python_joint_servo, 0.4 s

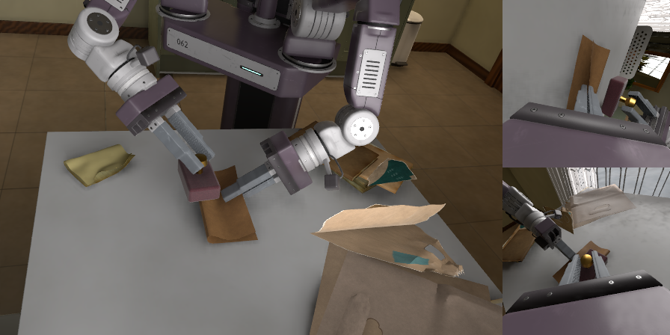R joints -20 69 40 59 67 82, 538 208 103, -7 81 -58, 100 8 -1, 27. L joints 37 50 111 85 54 -67, 496 255 18, 58 -57 -58, 42 -40 81, 2. Torso joints 511. Camera 1051 521 559, -73 -31 -61, -49 86 16
right.servo_j([-0.354, 1.208, 0.704, 1.027, 1.161, 1.438])
right.gripper.move(0.027)
left.servo_j([0.651, 0.868, 1.940, 1.481, 0.943, -1.164])
left.gripper.move(0.002)
torso.move(0.511)

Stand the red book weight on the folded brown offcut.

right.servo_j([-0.357, 1.211, 0.704, 1.042, 1.153, 1.430])
right.gripper.move(0.000)
left.servo_j([0.649, 0.873, 1.939, 1.484, 0.937, -1.166])
left.gripper.move(0.000)
